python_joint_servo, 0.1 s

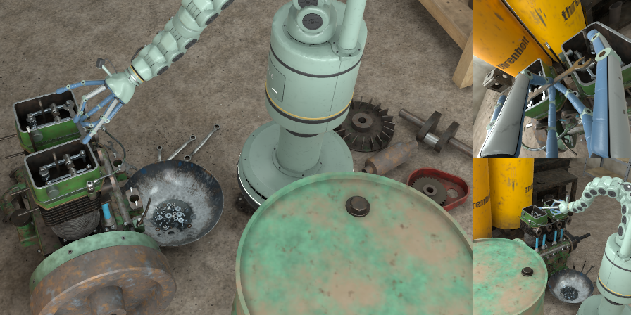R joints 31 20 -29 23 4 -14 -152, 762 -8 774, 88 10 -47, -47 -5 -88, 1, tips 0 -5 191, 106 -34 188, 4 6 191, -4 6 191, -111 -36 186. Torso joints 28. Camera 847 1316 2221, -25 -56 -79, -93 37 3
arm.servo_j([0.532, 0.349, -0.514, 0.403, 0.063, -0.250, -2.647])
arm.gripper.move(0.001)
arm.move_thumb(0.000, -0.005, 0.191)
arm.move_index(0.106, -0.034, 0.188)
arm.move_middle(0.004, 0.006, 0.191)
arm.move_ring(-0.004, 0.006, 0.191)
arm.move_little(-0.111, -0.036, 0.186)
torso.move(0.028)

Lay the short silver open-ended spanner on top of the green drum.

arm.servo_j([0.529, 0.347, -0.514, 0.404, 0.067, -0.250, -2.645])
arm.gripper.move(0.013)
arm.move_thumb(0.000, 0.015, 0.180)
arm.move_index(0.102, -0.033, 0.189)
arm.move_middle(-0.006, -0.009, 0.183)
arm.move_ring(0.006, -0.009, 0.183)
arm.move_little(-0.108, -0.035, 0.188)
